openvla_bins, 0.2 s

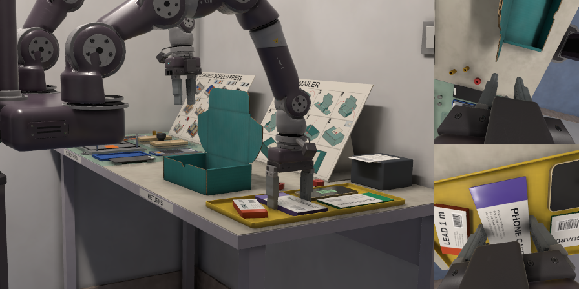R 164 128 1372, -1 99 16, 87 -7 50, 83. L -93 -127 1743, 5 100 6, -80 8 -60, 34. Base. Camera 352, 1 -99 -15

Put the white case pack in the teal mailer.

120 100 129 128 127 128 218 128 128 128 128 128 128 93 128 128 128
